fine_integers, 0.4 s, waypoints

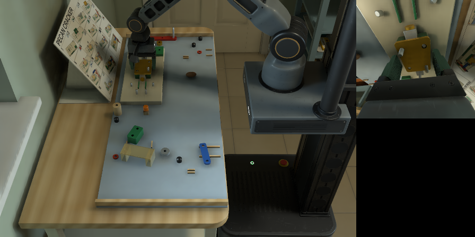R 559 -127 68, 0 1 -100, 100 2 0, 72. Base. Camera 375 1151 1025, 3 -71 -70, -100 -2 -2
55927,-12661,6786,-21971,-22345,-89,7157,0,0,0

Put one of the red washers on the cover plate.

56159,-11332,13023,-21596,-22738,-110,3257,-2,0,6
